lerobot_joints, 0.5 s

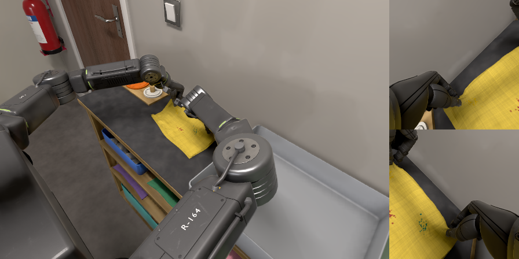R joints 98 1 -109 71 -111 62 -105, 610 78 849, -3 -1 -100, 100 7 -3, 0, tips 13 32 105, 15 43 106, 5 37 55, -8 33 50, -18 34 45. L joints 73 51 -70 88 59 -66 35, 626 274 851, -3 1 -100, -100 5 3, 0, tips 12 -34 106, 14 -45 106, 5 -37 55, -8 -33 50, -18 -33 45. Torso joints 600. Base. Camera 154 -286 1402, 52 50 -69, 71 -71 1
{"right_j1.pos": 98.5, "right_j2.pos": 1.2, "right_j3.pos": -108.9, "right_j4.pos": 70.5, "right_j5.pos": -110.7, "right_j6.pos": 62.3, "right_j7.pos": -104.8, "right_grip.pos": 0, "right_thumb_x.pos": 13.1, "right_thumb_y.pos": 31.7, "right_thumb_z.pos": 105.4, "right_index_x.pos": 14.7, "right_index_y.pos": 43.0, "right_index_z.pos": 105.5, "right_middle_x.pos": 5.5, "right_middle_y.pos": 37.0, "right_middle_z.pos": 55.4, "right_ring_x.pos": -8.0, "right_ring_y.pos": 33.5, "right_ring_z.pos": 49.7, "right_little_x.pos": -18.0, "right_little_y.pos": 34.0, "right_little_z.pos": 44.9, "left_j1.pos": 73.1, "left_j2.pos": 51.0, "left_j3.pos": -70.4, "left_j4.pos": 88.4, "left_j5.pos": 59.1, "left_j6.pos": -66.4, "left_j7.pos": 35.3, "left_grip.pos": 0, "left_thumb_x.pos": 11.9, "left_thumb_y.pos": -34.2, "left_thumb_z.pos": 105.7, "left_index_x.pos": 13.7, "left_index_y.pos": -44.6, "left_index_z.pos": 105.8, "left_middle_x.pos": 5.4, "left_middle_y.pos": -36.9, "left_middle_z.pos": 55.3, "left_ring_x.pos": -7.9, "left_ring_y.pos": -33.5, "left_ring_z.pos": 50.1, "left_little_x.pos": -17.6, "left_little_y.pos": -33.1, "left_little_z.pos": 45.1, "t1.pos": 600.3, "forward.pos": 0.0, "left.pos": 0.0, "turn_left.pos": 0.0}

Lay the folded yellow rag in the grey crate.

{"right_j1.pos": 98.6, "right_j2.pos": 1.2, "right_j3.pos": -108.8, "right_j4.pos": 70.6, "right_j5.pos": -110.6, "right_j6.pos": 62.5, "right_j7.pos": -104.8, "right_grip.pos": 0, "right_thumb_x.pos": 14.4, "right_thumb_y.pos": 49.1, "right_thumb_z.pos": 98.8, "right_index_x.pos": 16.7, "right_index_y.pos": 27.7, "right_index_z.pos": 98.9, "right_middle_x.pos": 5.5, "right_middle_y.pos": 37.5, "right_middle_z.pos": 52.8, "right_ring_x.pos": -8.9, "right_ring_y.pos": 35.1, "right_ring_z.pos": 47.3, "right_little_x.pos": -18.1, "right_little_y.pos": 35.6, "right_little_z.pos": 42.7, "left_j1.pos": 73.3, "left_j2.pos": 51.1, "left_j3.pos": -70.3, "left_j4.pos": 88.6, "left_j5.pos": 59.3, "left_j6.pos": -66.7, "left_j7.pos": 35.3, "left_grip.pos": 1, "left_thumb_x.pos": 13.9, "left_thumb_y.pos": -51.6, "left_thumb_z.pos": 99.7, "left_index_x.pos": 16.7, "left_index_y.pos": -29.5, "left_index_z.pos": 100.1, "left_middle_x.pos": 5.4, "left_middle_y.pos": -37.9, "left_middle_z.pos": 52.6, "left_ring_x.pos": -8.4, "left_ring_y.pos": -34.5, "left_ring_z.pos": 47.8, "left_little_x.pos": -17.6, "left_little_y.pos": -34.1, "left_little_z.pos": 43.3, "t1.pos": 600.3, "forward.pos": 0.0, "left.pos": 0.0, "turn_left.pos": 0.0}
